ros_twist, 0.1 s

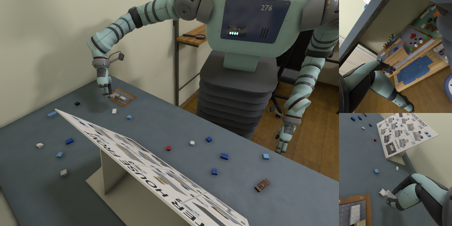R 365 -477 872, 0 0 -100, 90 44 0, 5, tips 13 26 104, 13 49 106, 5 38 53. L 174 250 641, 0 0 -100, -100 0 0, 81, tips 13 10 103, 18 -89 104, 3 -90 105. Base. Camera 777 -3 1286, -66 -31 -68, -40 92 -4

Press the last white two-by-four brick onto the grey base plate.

right_twist: {linear: {x: -0.121, y: -0.095, z: -0.001}, angular: {x: -0.01, y: -0.01, z: -1.26}}
right_gripper: {position: 0.000}
right_thumb: {thumb_x: 0.000, thumb_y: 0.000, thumb_z: 0.000}
right_index: {index_x: 0.000, index_y: 0.000, index_z: 0.000}
right_middle: {middle_x: 0.000, middle_y: 0.000, middle_z: 0.000}
left_twist: {linear: {x: 0.000, y: 0.000, z: 0.000}, angular: {x: 0.00, y: 0.00, z: 0.00}}
left_gripper: {position: 0.081}
left_thumb: {thumb_x: 0.000, thumb_y: 0.000, thumb_z: 0.000}
left_index: {index_x: 0.000, index_y: 0.000, index_z: 0.000}
left_middle: {middle_x: 0.000, middle_y: 0.000, middle_z: 0.000}
cmd_vel: {linear: {x: 0.000, y: 0.000}, angular: {z: 0.00}}
